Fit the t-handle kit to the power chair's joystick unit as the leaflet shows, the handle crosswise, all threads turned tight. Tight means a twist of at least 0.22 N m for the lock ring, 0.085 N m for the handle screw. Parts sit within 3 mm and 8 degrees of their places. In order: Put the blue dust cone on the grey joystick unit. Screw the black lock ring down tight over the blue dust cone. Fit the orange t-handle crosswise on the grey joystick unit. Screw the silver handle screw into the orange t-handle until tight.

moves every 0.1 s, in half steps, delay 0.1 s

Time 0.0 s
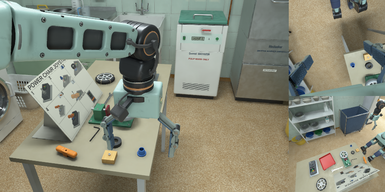C531 R505606359500600499401500517138e450518292

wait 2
Re506500495
hold
Re512502489
hold
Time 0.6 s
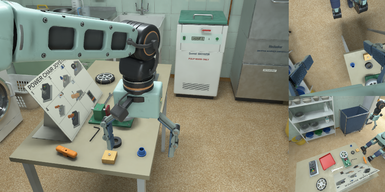C531 R505606359500600499401500517138e452518291

hold
hold
hold
B501498500
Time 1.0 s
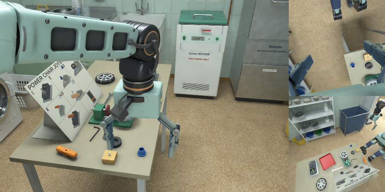C531 R505606359500600500401500517138e452518290

B502495501
B503490503
B504485504
B506481505
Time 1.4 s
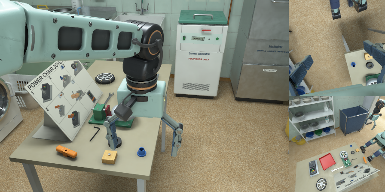C531 R508606360500600499401500516138e457518291

B507478506
B508474506
B509471507
B510468508
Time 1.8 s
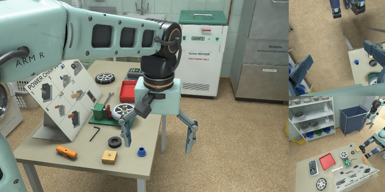C531 R519606362500600500401500515138e468518293

B511466509
B511464509
B512463509
B512463509
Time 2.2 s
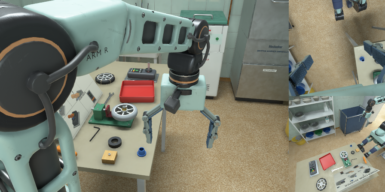C531 R533606367500600499401500512138e484518296

B512464510
B512464510
B511464509
B510466508
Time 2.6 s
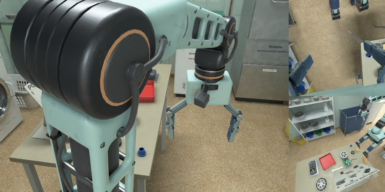C531 R547606372500600499400500509138e501518299

B510469508
B510471507
B508474506
B507477506
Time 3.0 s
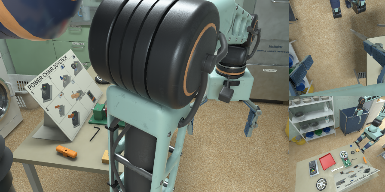C531 R559606376500600499400500507138e514518302

B506482505
B505486504
B503490503
B501494501
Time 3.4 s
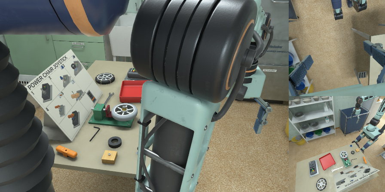C531 R565606378500600499400500505138e521518304

B501497501
B502496502
B503492505
B505487508
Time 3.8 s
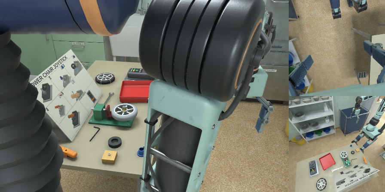C531 R566606379500600499400500505138e523518305

B508482511
B510477513
B512473515
B513470517
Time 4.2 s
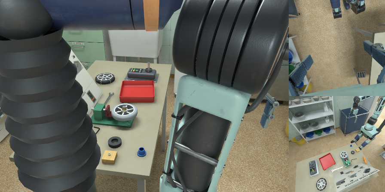C531 R573606385500600500400500501138e533518309

B514468519
B515466520
B515465521
B516464522
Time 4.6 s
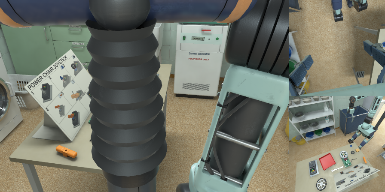C531 R583606394500600499400500495138e547518316

B516464522
B516464521
B515465520
B515467519
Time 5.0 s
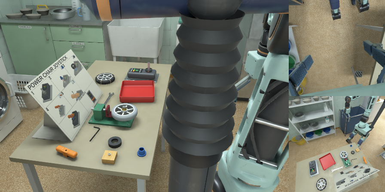C531 R594606404500600499401500488138e563518324

B513470518
B512473517
B510477514
B508481511
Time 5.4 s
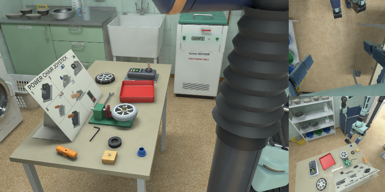C531 R601606413500600499401500483138e574518331

B506485509
B505489506
B503494503
B502497503
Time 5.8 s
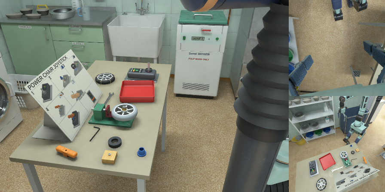C531 R604606417500600499402500481138e578518334

B506495507
B513489515
B520482523
B526477530
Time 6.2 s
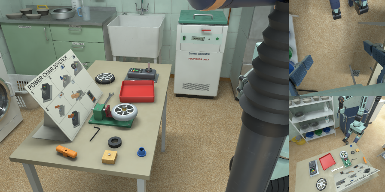C531 R603606424500600500403500477138e582518340

B530473536
B534470541
B537468543
B539467545
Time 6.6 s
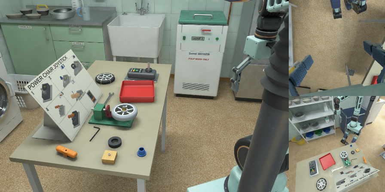C531 R602606443500600500406500466138e590518358

B539467546
B538468544
B535470540
B531473536
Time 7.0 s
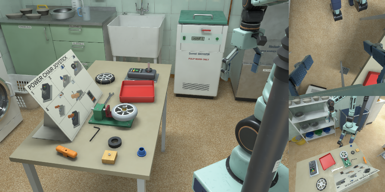C531 R597606466501600500411500454138e597518380

B526477531
B520482525
B514488517
B507494509
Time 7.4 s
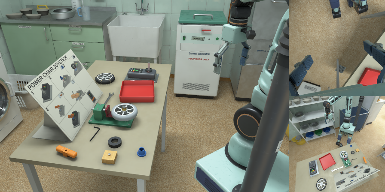C531 R593606478501600499415500447138e600518392

B504497505
B507494508
B514488517
B522482527
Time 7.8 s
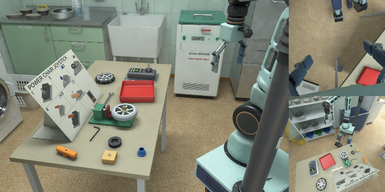C531 R591606482500600500417500444138e600518397

B530477535
B535473541
B539470546
B542468550
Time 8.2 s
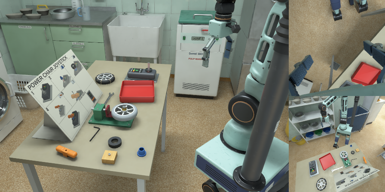C531 R581606500500600500424500434138e601518416

B543467551
B543467550
B540470547
B536473543
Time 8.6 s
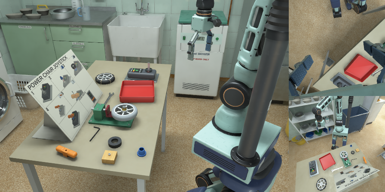C531 R566606520501600500435500424138e598518440

B531476538
B525480530
B518486521
B510492512
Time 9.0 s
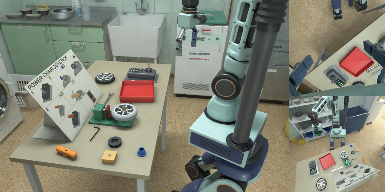C531 R555606531501600500443500418138e594518455

hold
hold
hold
hold
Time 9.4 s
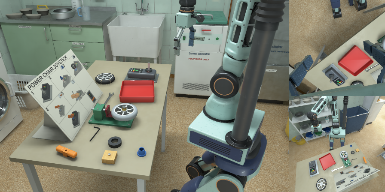C531 R554606531501600500443500418138e594518455

hold
R490510476500496500460
R476520450500492500460
R466526426500490500460
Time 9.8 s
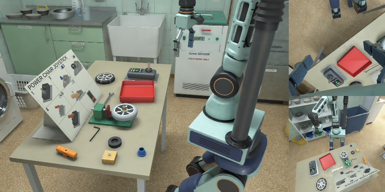C531 R551608526501600500446500416131e597518454

R461532412500486500460
R459534408500486500460
R457536407499486502460
R457536407499486502460
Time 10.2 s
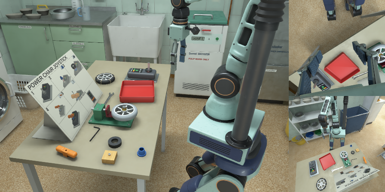C531 R542615507501600501455501411076e604520450

R457536407497486501470
R456536405497484501500
R455536406499484502500
R455536406499486502500
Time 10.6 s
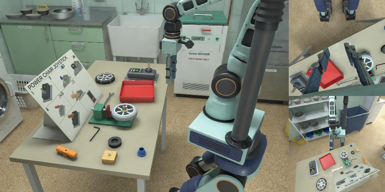C531 R532623487501600501465501406046e605520450

R457536407497486501500
R456536405497486501500
R456534405496486502500
R456536405496486502500
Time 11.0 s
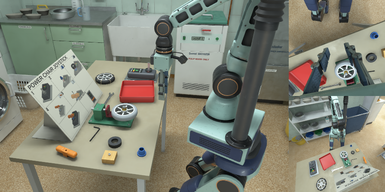C531 R523631466501600501475501403046e598519452

R455536406496486502500
R454536405497484501500e432494514
R454538408497484501500e423498510
R456548412496488502500
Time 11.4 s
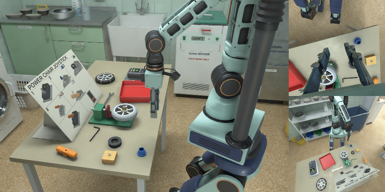C531 R513639447501600501487501401046e583518455

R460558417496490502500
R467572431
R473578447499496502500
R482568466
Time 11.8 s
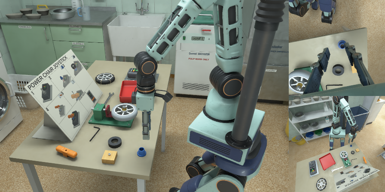C531 R506654432501600501492501400046e563520451

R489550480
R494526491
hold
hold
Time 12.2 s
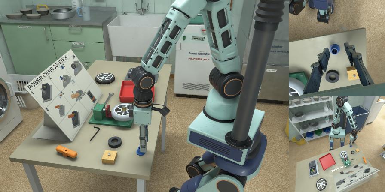C531 R504661429500600501492501400046e556522449

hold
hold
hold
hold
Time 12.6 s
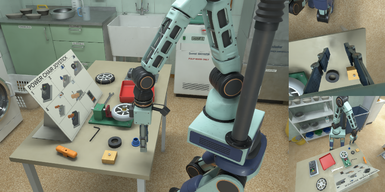C531 R504661429500600500492500400046e556522449

R491496513500492500500
R483492525500482500500
R478494536500474500500
R473498542500470500500
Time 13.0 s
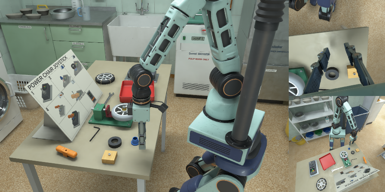C531 R502660434500600500504500400046e555522451

R471500546500468500500
R472500544500468500500
R476500539500472500500
R480500532502476501500
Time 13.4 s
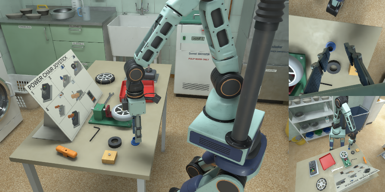C531 R496660443501600499527499404046e552523455

R488500518502486501500
hold
R500500500
hold
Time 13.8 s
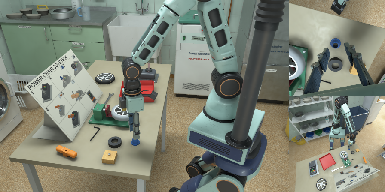C531 R494660446500600500533500406046e551524456

R500502500
R501512503
R501526506
R501534506
R499538504
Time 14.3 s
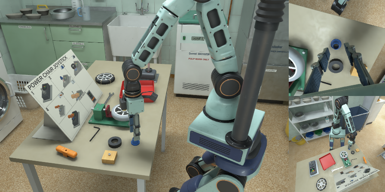C531 R494664446500600500533500406046e548525456

R499534502
R502530501
R502518501
hold
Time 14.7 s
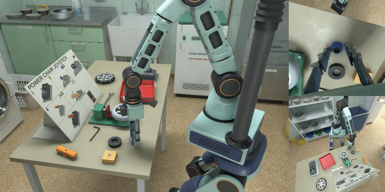C531 R495671447500600500533500406046e543528456

hold
R500498500500500500476
hold
hold
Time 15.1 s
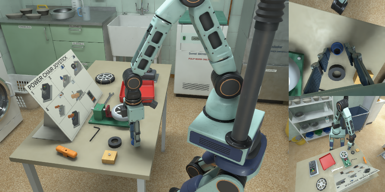C531 R494671447500600500533500406038e543528456

hold
hold
hold
R500500500500500500494
hold
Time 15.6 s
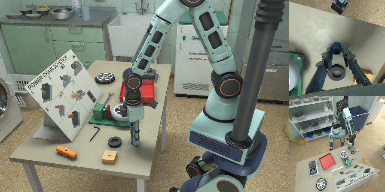C531 R494671447500600500533500406026e543528456

hold
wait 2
R500480500
R500454500
R500428500
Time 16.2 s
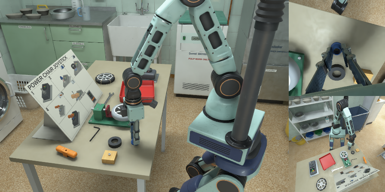C531 R494668447500600500533500406026e547526456

R501410503
R500402510500498500500
R502404526
R503424556499496497500
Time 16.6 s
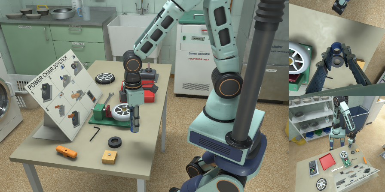C531 R495648448499600500534500406026e563520456

R506450584501494498500
R507478599500492500500
R506492604500492500500
R507500607501492498500
